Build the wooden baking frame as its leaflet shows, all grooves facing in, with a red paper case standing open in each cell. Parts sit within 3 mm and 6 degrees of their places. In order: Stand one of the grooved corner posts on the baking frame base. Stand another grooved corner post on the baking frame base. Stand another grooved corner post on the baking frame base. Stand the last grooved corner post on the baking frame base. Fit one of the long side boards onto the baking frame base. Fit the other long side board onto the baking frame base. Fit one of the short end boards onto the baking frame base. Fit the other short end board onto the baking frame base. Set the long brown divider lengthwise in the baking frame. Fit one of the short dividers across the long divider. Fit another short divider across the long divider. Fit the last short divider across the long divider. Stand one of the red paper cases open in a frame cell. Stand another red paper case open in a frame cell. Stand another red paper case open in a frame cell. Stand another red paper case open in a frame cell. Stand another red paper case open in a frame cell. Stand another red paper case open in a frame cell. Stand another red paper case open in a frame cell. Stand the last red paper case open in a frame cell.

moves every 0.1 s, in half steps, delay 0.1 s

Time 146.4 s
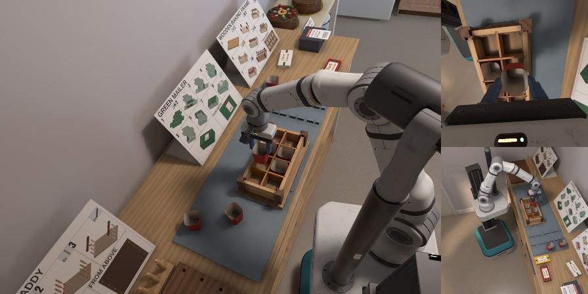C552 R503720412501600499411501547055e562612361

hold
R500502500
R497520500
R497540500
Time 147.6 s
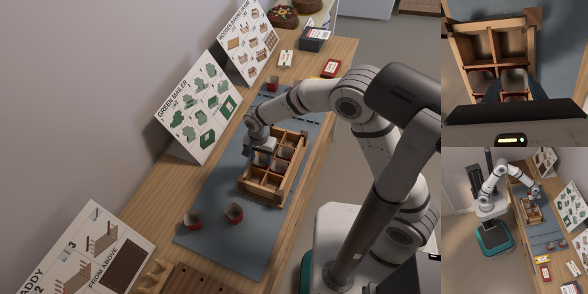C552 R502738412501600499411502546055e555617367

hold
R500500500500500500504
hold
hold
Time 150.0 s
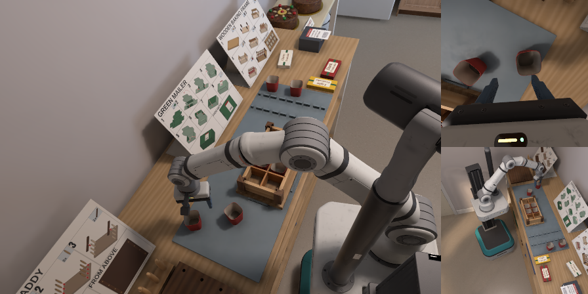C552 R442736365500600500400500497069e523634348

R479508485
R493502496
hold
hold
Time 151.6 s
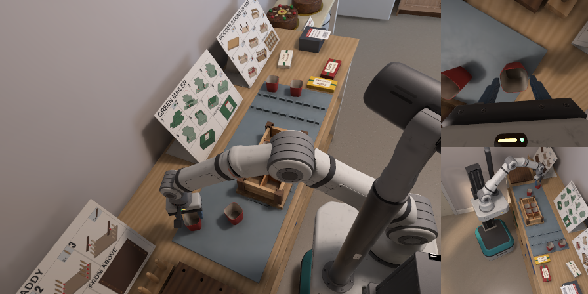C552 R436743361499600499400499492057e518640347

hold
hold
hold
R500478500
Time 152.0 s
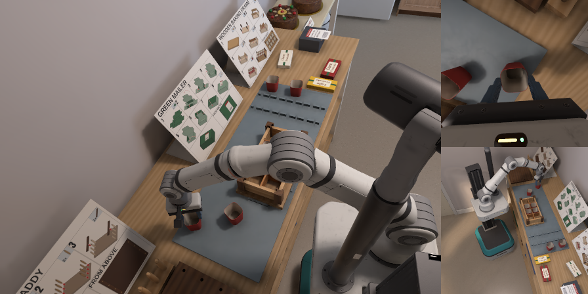C552 R436743361499600499400499492055e518640347

R503456500
R515444507500504500500
R531444519501508498500
R556442536500514500500
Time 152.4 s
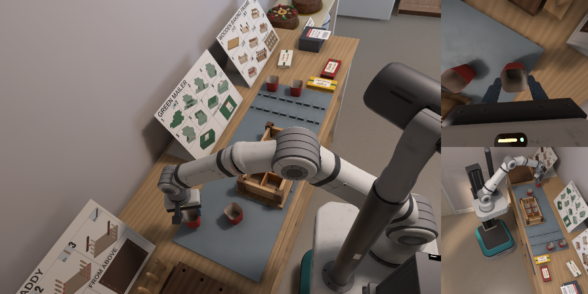C552 R437736361499600499400499493055e521636347

R580444548500522500500
R593448554500526500500
R596454557500526497500
R596456557500526497500
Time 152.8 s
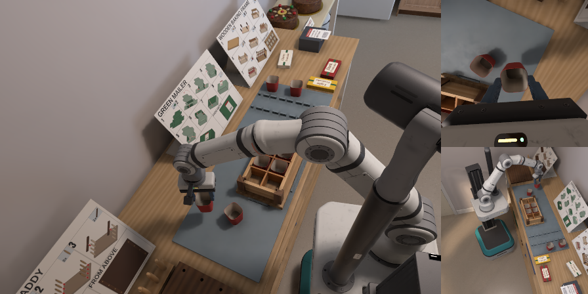C552 R453724371498600500400498507055e535624349

R598456558500528497500
R598456558501528498500
R595456558500526500500
R593458557498526499500
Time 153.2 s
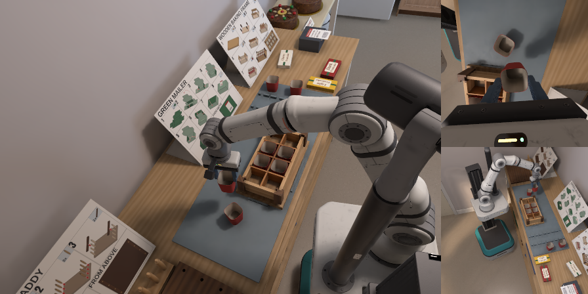C552 R474714384499600500404499528055e552614351

R590466554500526497500
R571484543501520498500
R547504528501512498500
R524532515501506498500
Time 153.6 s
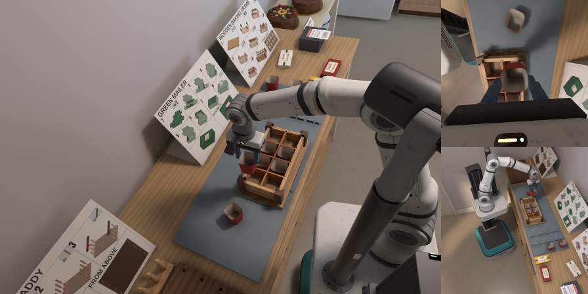C552 R492707395499600499410499544055e565609351

R508552507
R500558503
R500550500
R500528500
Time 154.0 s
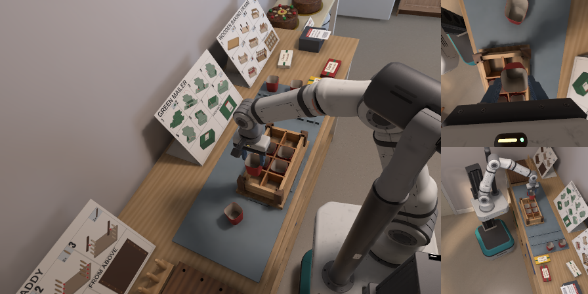C552 R495717397499600500411500547055e563610353

hold
hold
hold
hold
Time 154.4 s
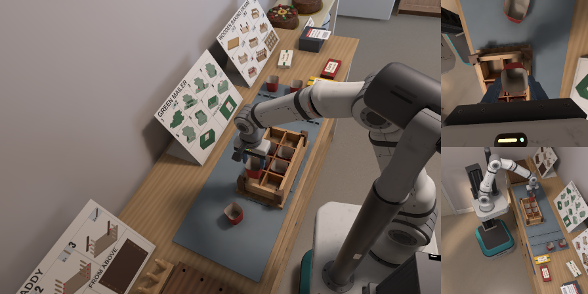C552 R495720397499600500411499546055e561611354

R498520499
R498542499
R499556502
R502558501
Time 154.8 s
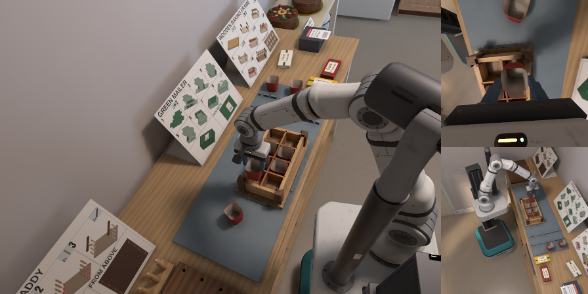C552 R495725397499600500411499546055e559612355

R500550500
R500538500
R500528500
R501518498
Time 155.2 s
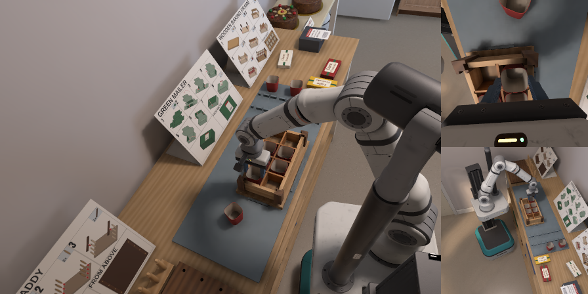C552 R495735397499600500411499547055e554615359

R500508500
hold
hold
hold
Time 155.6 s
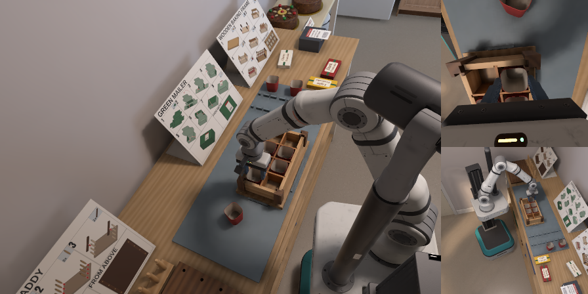C552 R495738397499600500411499546055e553616360

R500500500500498500510
R500500500500498500504
hold
hold
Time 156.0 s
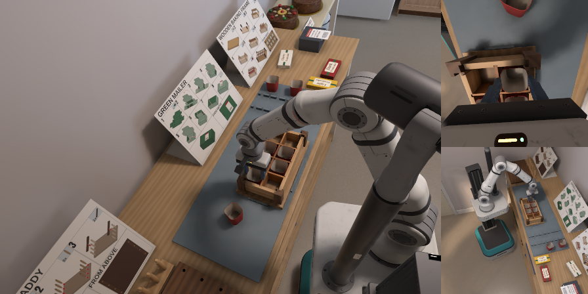C552 R495738397499600500411499546056e553616360

R500486500
R500466500
R495454490500504500500
R484456473500510500500
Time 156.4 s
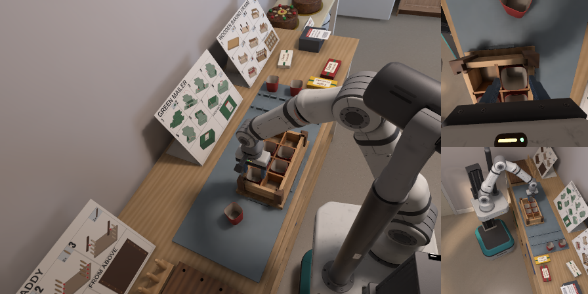C552 R495735397499600500411499546059e555615359

R465470449500518500510
R446484422500530500500
R433496403500536500500
R429506396500538500500
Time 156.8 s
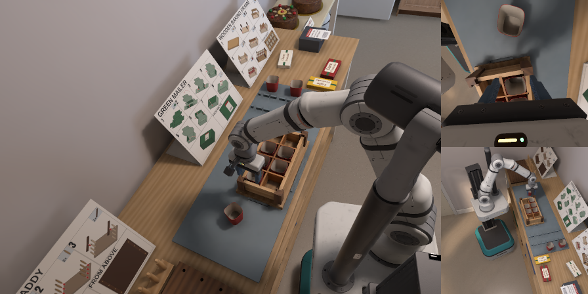C552 R488728386499600500418499558067e555613352

R438516409499534502500
R454526431499526502500
R473536458497516500500
R487544484
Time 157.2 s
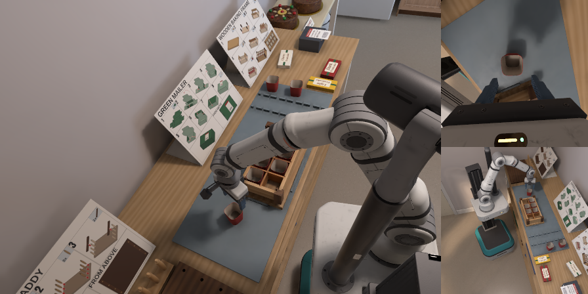C552 R475731367499600501435499576069e547616346

R497536497
R500518500
hold
hold
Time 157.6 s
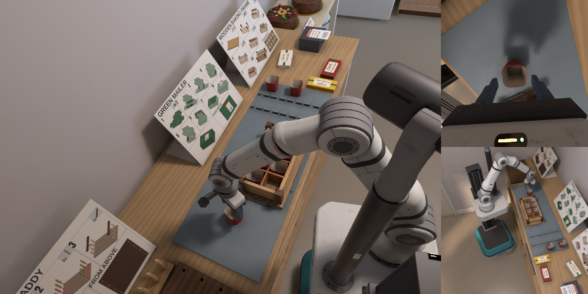C552 R474738365500600499437500578069e542618347

hold
R502510501
R502520501
R500524500
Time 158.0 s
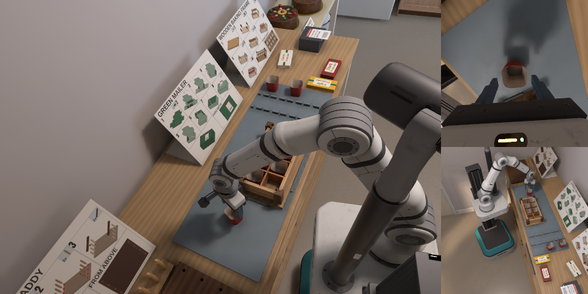C552 R474739365499600499437500578069e542619347

R500520500
R500512500
hold
hold
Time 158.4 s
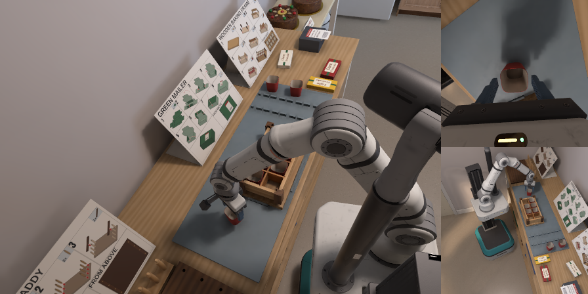C552 R474743365499600499437500578069e540620348

R500498500500500500483
hold
hold
hold
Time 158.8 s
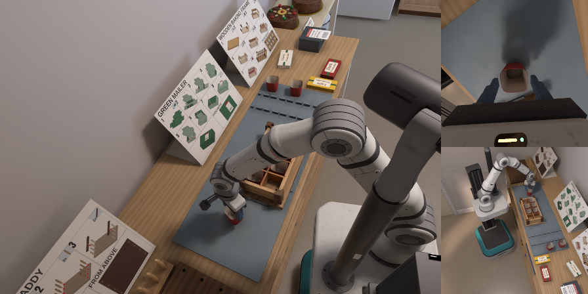C552 R474743365499600499437500578061e540620348

hold
hold
hold
hold
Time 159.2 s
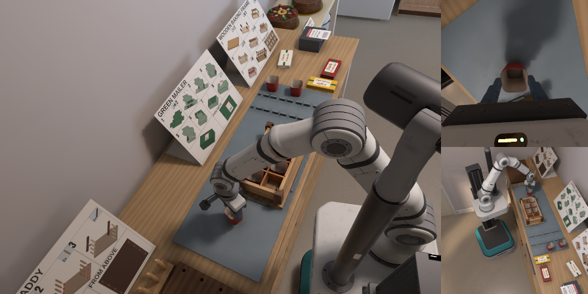C552 R474743365499600499437500578055e540620348

R500478500
R500454500
R501434498
R504426501
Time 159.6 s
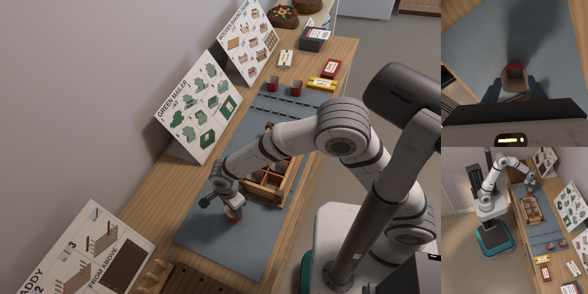C552 R473738365499600499437500578055e542618347

R521430513501494498500
R543442527503486500500
R567450542502478501500
R585454555500472500500
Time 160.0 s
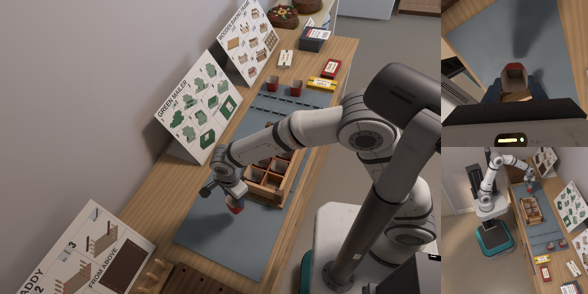C552 R478724367499600500433499574055e553612345

R595458561500470500500
R597464562502470501500
R592472559503472500500
R582480552503474500500
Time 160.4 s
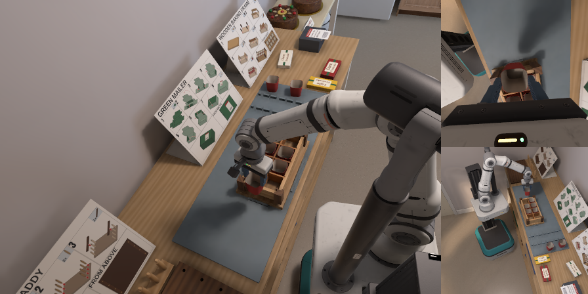C552 R497714380497600500419498558055e570606345

R556500536501480498500
R533522520501490498500
R513538509501496498500
R503542503
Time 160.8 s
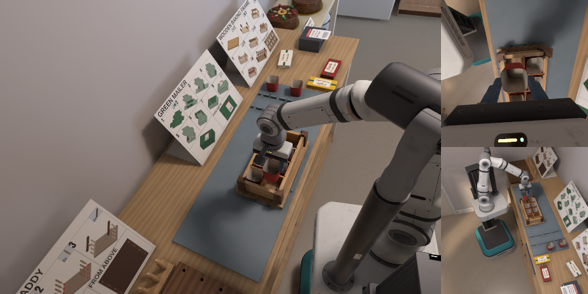C552 R510714388497600501411497546055e577605344

R500528500
hold
hold
hold
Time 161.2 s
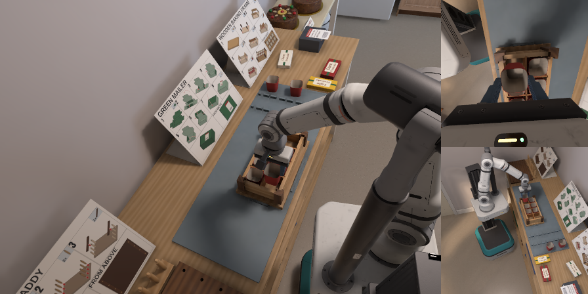C552 R511720389497600501411497545055e574606346

R499520502
R499542502500502500500
R499556502
R500556500
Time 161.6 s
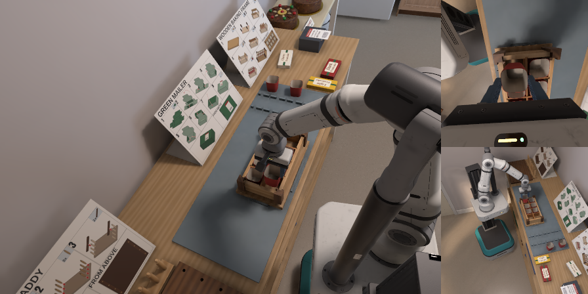C552 R511724389498600501411497546055e572606348

R500548500
R500540500
R500528500
R500516500
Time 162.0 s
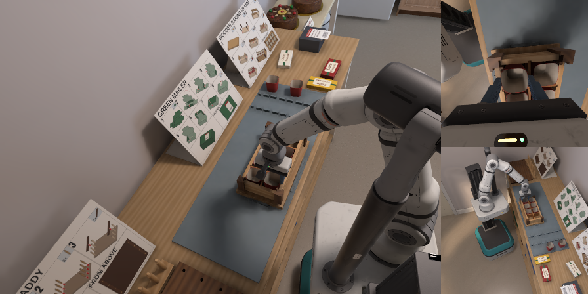C552 R511735389498600501411497546055e566609352

R501508498
hold
hold
hold
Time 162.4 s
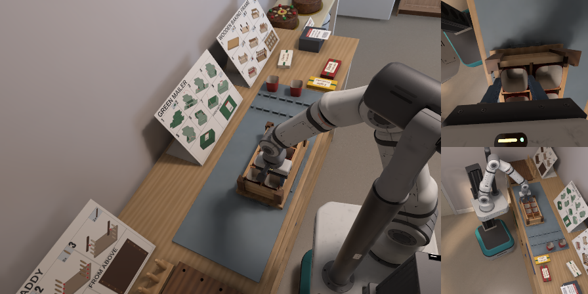C552 R511738389497600501411497546055e564610353

R500500500500500500510
R500500500500500500504
hold
hold
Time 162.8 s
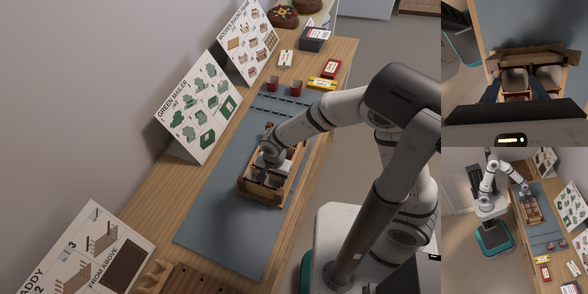C552 R511738389497600501411497546063e564610353

R502490501
R500472503
R498464517500498500500
R497470543500494500500
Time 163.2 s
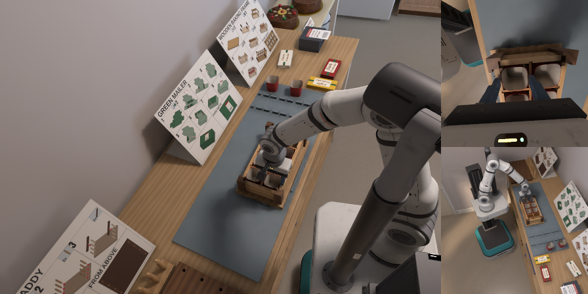C552 R511735389497600501411497546059e566609352

R496480575498488499510
R493488603498482499500
R493494618498480499500
R492496623501480498500
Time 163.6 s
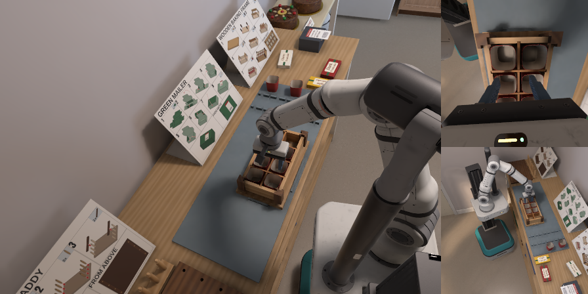C552 R510730404498600500408498538065e565610358

R492496623501482498500
R492494623501482498500
R492494623501480498500
R492496623500480500500
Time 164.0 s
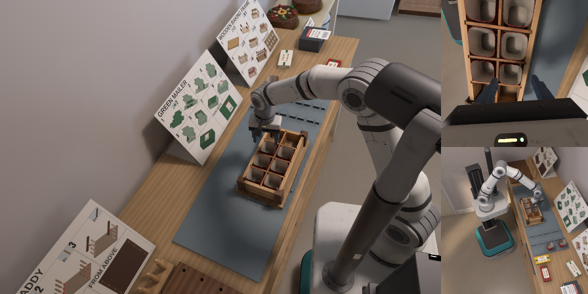C552 R508729431499600500403499525069e560618373

R492498620502480501500
R494502617503482500500
R494510595501484498500
R496524565501490498500
